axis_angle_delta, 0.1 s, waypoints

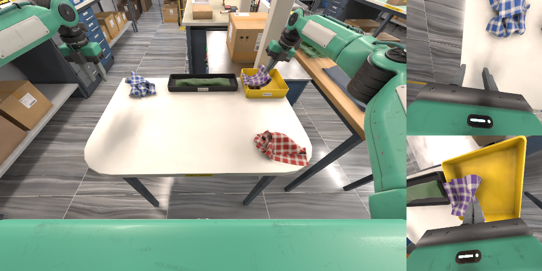R 827 -310 107, 9 27 -96, 1 -96 -27, 3. L 672 414 161, 0 0 -100, 0 -100 0, 41. Base. Head 0 52. Camera 131 1 488, 61 0 -79, 0 -100 0

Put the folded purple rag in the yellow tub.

right position: 0.0 -3.0 -2.8; rotation: 0.99 0.06 -0.14 2.8; gripper: 0.0
left position: 0.0 0.0 0.0; rotation: -1.00 -0.05 -0.01 0.4
base: 0.0 0.0 0.0
head: -0.7 -0.2
